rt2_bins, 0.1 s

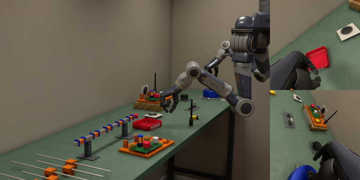R 403 -401 138, 0 0 -100, 70 71 0, 17, tips 15 25 124, 15 70 126, 6 43 74, -10 40 66, -21 39 59. L 391 349 91, 1 0 -100, -99 -13 -1, 0, tips 16 -36 122, 17 -55 122, 6 -43 73, -10 -40 65, -21 -39 59. Base. Camera -279 1996 533, 45 -87 -19, -89 -46 1

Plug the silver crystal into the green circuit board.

0 128 128 128 128 128 128 212 128 128 128 128 128 128 128 128 128 128 128 128 128 128 128 130 108 128 129 128 125 213 128 128 128 128 128 128 128 128 128 128 128 128 128 128 128 128 128 128
